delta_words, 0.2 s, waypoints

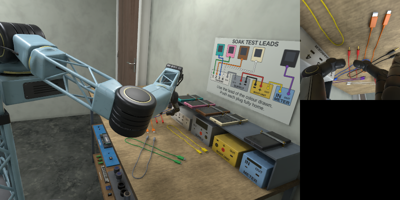R 110 423 1020, -6 94 34, -100 -5 -2, 19, tips 0 -24 158, 30 126 156, 0 19 160, -30 126 156. Base. Camera 489, 2 32 95, 100 -7 0

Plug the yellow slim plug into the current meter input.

R right 4 down 8 away 6 ccw 1 open 1t500501500i500500501m500502500r500500501
